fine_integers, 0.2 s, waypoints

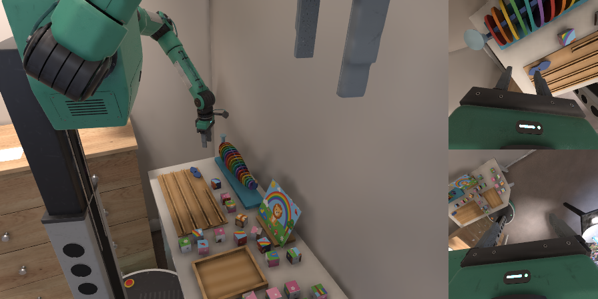R 420 -550 800, 0 0 -100, 0 -100 0, 110. L 338 448 152, 0 0 -100, -40 -91 0, 48. Base. Camera 292 -847 889, 8 85 -52, 99 -11 -2
42002,-54957,80023,31413,8,-34,11000,33831,44751,15206,30714,-6484,38,4841,0,0,0

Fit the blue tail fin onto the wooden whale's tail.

42009,-54992,80021,31424,11,-17,11000,30372,42101,12257,29306,-11215,1,5241,12,-7,-6
